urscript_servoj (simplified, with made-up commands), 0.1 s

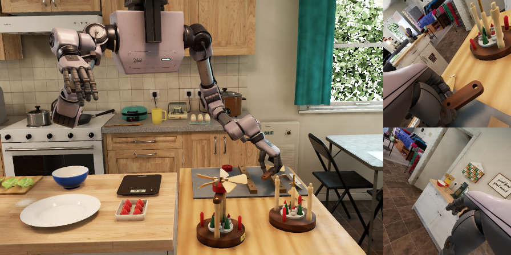R joints 26 24 125 29 -95 8, 549 -320 1351, 25 4 -97, 95 16 26, 96, tips 15 -12 123, 26 105 124, 5 106 125, -16 106 122, -40 102 103. L joints -27 20 103 -14 -51 58, 318 431 960, 0 0 -100, -78 -62 -1, 20, tips 15 -29 125, 22 -64 126, 5 -64 125, -12 -43 56, -28 -40 51. Torso joints 787. Base. Camera 1594 -406 1485, -91 35 -21, 36 93 -2
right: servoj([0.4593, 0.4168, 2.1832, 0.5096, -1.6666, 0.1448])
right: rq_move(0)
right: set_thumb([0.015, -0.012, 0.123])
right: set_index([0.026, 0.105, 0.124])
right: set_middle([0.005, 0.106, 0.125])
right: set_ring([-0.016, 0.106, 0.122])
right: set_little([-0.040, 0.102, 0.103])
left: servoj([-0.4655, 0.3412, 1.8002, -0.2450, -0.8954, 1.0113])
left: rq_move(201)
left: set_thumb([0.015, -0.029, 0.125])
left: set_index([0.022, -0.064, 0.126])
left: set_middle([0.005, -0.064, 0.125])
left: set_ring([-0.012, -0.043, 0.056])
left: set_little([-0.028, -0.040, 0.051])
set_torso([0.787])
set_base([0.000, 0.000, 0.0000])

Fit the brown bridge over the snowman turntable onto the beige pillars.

left: servoj([-0.4300, 0.3804, 1.8303, -0.1132, -0.8776, 0.8114])
left: rq_move(239)
left: set_thumb([0.018, -0.053, 0.116])
left: set_index([0.021, -0.050, 0.122])
left: set_middle([0.005, -0.054, 0.121])
left: set_ring([-0.012, -0.042, 0.056])
left: set_little([-0.027, -0.040, 0.051])
